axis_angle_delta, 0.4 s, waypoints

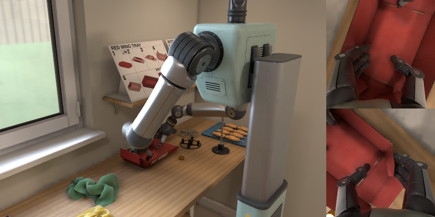R 598 -175 36, 41 30 -86, 73 -68 10, 49, tips 0 -34 145, 23 34 147, 0 33 147, -23 33 147. L 562 -15 25, 33 -42 -85, -92 -36 -17, 48, tips 0 33 144, 23 -32 147, 0 -33 147, -23 -33 146. Base. Camera -466 955 757, 64 -71 -31, -74 -67 0

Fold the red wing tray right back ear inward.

right position: -1.6 4.6 0.2; rotation: 0.01 0.13 -0.99 9.8; gripper: 4.9; thumb: 0.0 0.0 0.0; index: 0.0 -0.1 0.0; middle: 0.0 -0.1 0.1; ring: 0.0 0.0 0.0
left position: -0.1 0.4 -1.5; rotation: 0.90 -0.41 0.13 1.4; gripper: 5.4; thumb: 0.0 0.5 0.2; index: 0.0 0.0 0.0; middle: 0.0 0.0 0.0; ring: 0.0 0.0 0.0
base: 0.0 0.0 -0.1
